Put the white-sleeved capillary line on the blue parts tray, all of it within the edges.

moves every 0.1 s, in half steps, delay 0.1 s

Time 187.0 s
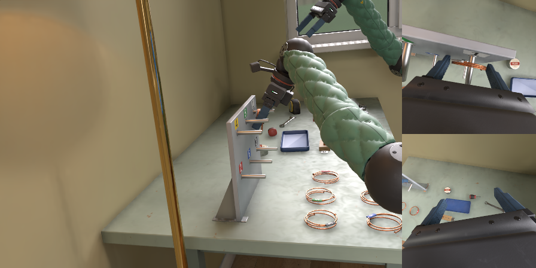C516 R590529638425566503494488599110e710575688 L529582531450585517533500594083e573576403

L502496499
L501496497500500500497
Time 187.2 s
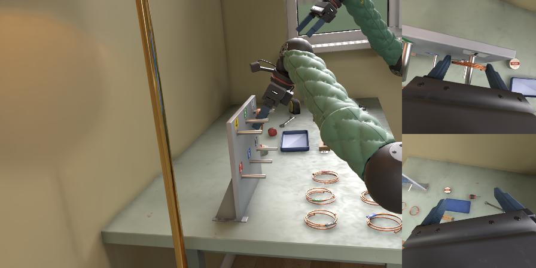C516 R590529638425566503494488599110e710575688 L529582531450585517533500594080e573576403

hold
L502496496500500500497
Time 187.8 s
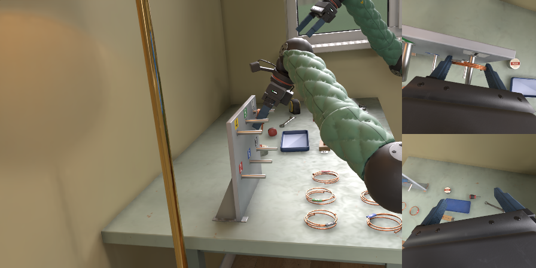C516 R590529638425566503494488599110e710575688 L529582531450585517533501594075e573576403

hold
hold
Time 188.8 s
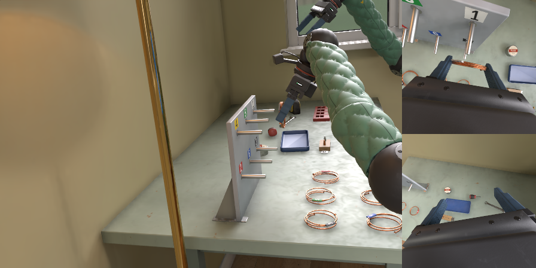C516 R590529638425566503494488599110e710575688 L547578529451586517533500594074e573575401

L555524588496502493500e478476586
L551524593498500492500e482496596
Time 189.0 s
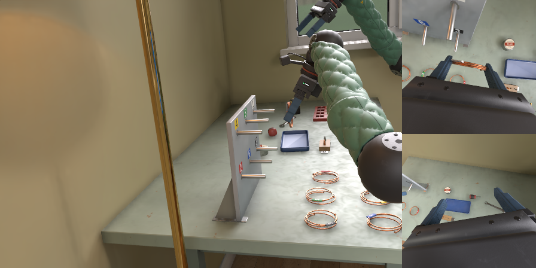C516 R590529638425566503494488599110e710575688 L553581537453587516534501594074e571572407

R502496496 L545524594499500494500e485502599
L541524594500502496500e488476595
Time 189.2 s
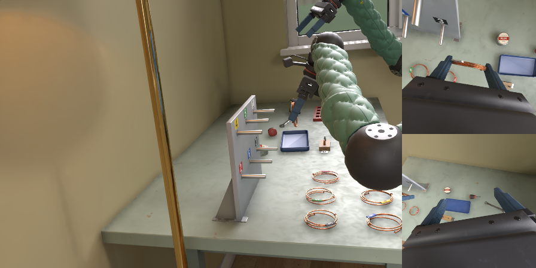C516 R590530639425566503493488599110e710575688 L558584548456588515534500594074e569571417

L539524595500502496500e491472597
L537522596500500496500
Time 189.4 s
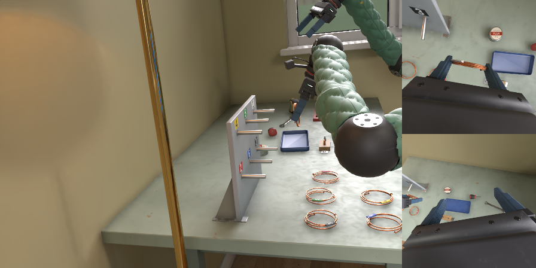C516 R589530638425566503494488599110e710575688 L562587559457589515534500594074e568569427

L535526597500502496500
L532528599499502494500
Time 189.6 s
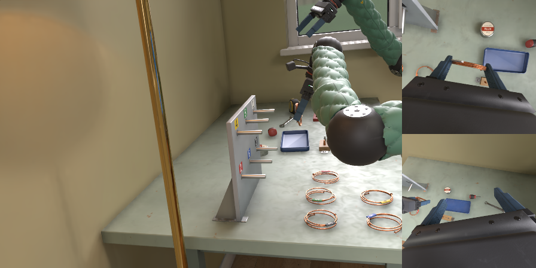C516 R590529638425566503494488599110e710575688 L566590569459590515534500594074e567567437

L529528594
L532532595500502496500
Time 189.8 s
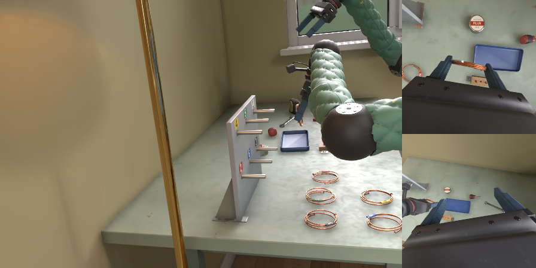C516 R590530639425566503494488599110e710575688 L569593580461591514535500594074e568569448

L532536595499502494500
L526538589499500494500
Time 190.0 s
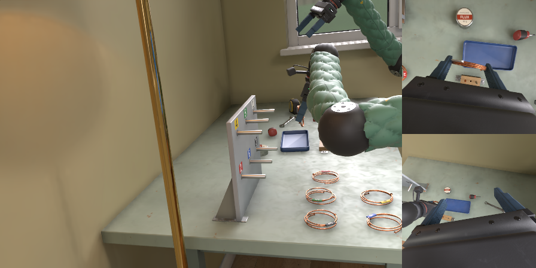C516 R590530638425566503494488599110e710575688 L572598591463592514535500594074e569570459

L524546578500502496500
L521548560500502496500
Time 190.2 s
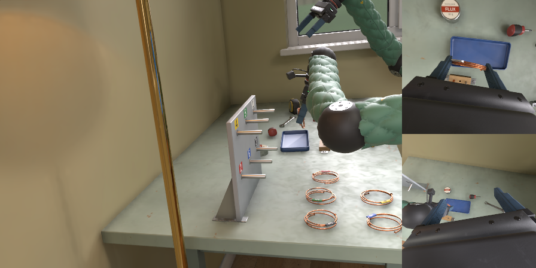C516 R590530639425566503494488599110e710575688 L575603601465593513535500594074e572572469

L514540536500502496500
L505526513
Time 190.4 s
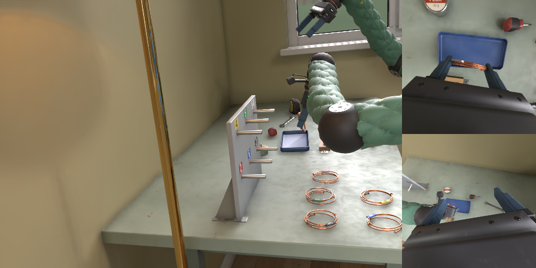C516 R590530639425566503494488599110e709575688 L577608607467594512536500593074e574575476

L503512501502500499500
hold
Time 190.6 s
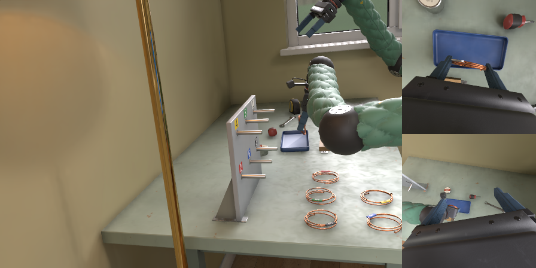C516 R590530638425566503494488599110e709575688 L577611608468594512536500593074e575576478

hold
hold
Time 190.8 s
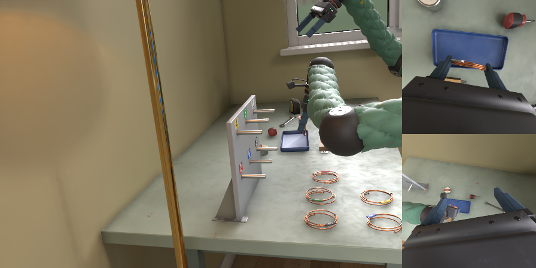C516 R590529638425566503494488599110e709575688 L578611608468594513536500593074e575577478

L500506500
L499518503
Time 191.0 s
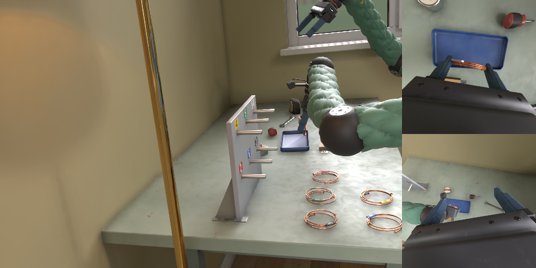C516 R590530639425566503494488599110e710575688 L578611608468594513536500593074e575577478

L500526504
L499528503
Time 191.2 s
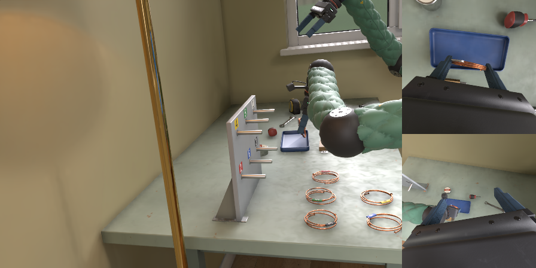C516 R590530638425566503494488599110e709575688 L577614609468594513536500593074e575578478

L495520503
L486512504
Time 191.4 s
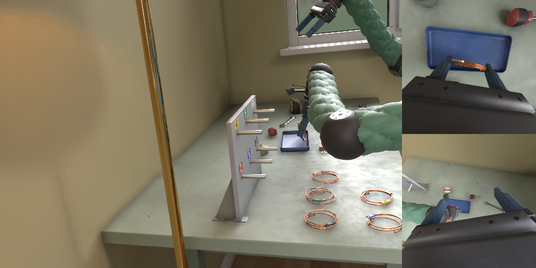C516 R590530638425566503494488599110e709575688 L577617609468594513536500593074e575580478

L482506506
L482508506
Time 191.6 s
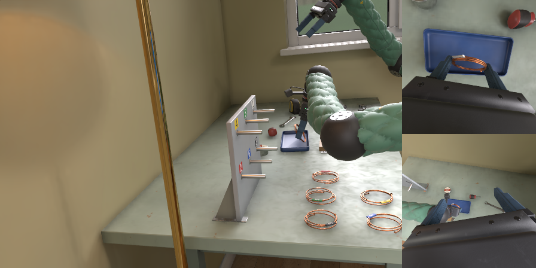C516 R590529638425566503494488599110e709575688 L575619610468594513536500593075e576580478

L486512504
L488516503
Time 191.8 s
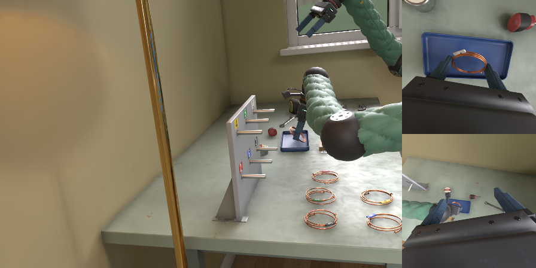C516 R590530638425566503494488599110e709575688 L573620611468594513536500593075e576581479

L494516501
L498514501
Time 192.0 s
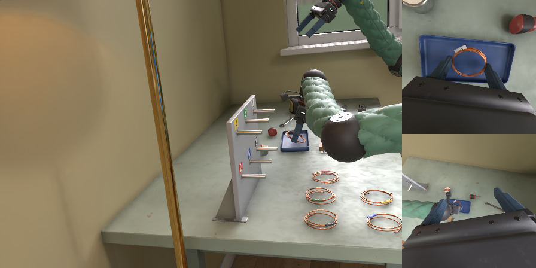C516 R590530638425566503494488599110e709575688 L572622611468594513536500593075e576581479

L500508500498500501500
hold
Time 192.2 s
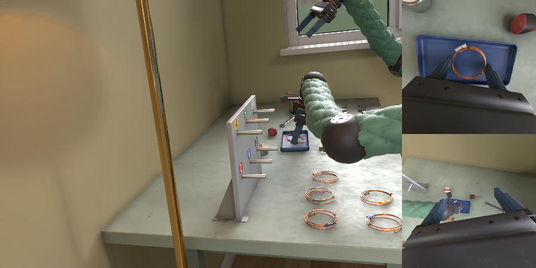C516 R590530638425566503494488599110e709575688 L571624612468594513536500593075e576582479

hold
hold
